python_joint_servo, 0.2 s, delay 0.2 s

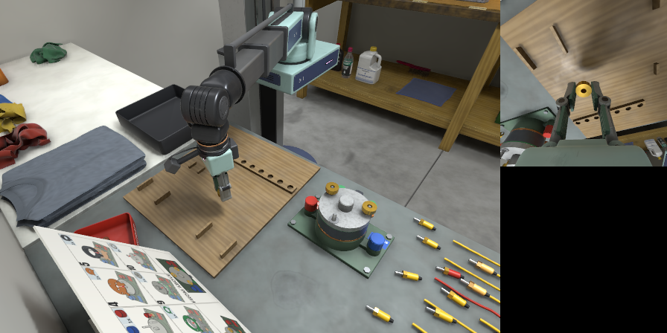R joints 65 97 158 158 0 -97 -135, 372 -699 79, 0 1 -100, -94 35 1, 26. Torso joints 546. Camera 762 -977 581, -53 51 -68, 73 68 -6
arm.servo_j([1.140, 1.688, 0.158, 0.158, 0.002, -1.698, -2.355])
arm.gripper.move(0.026)
torso.move(0.546)

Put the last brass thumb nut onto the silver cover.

arm.servo_j([1.040, 1.786, 0.171, 0.172, 0.003, -1.793, -2.210])
arm.gripper.move(0.016)
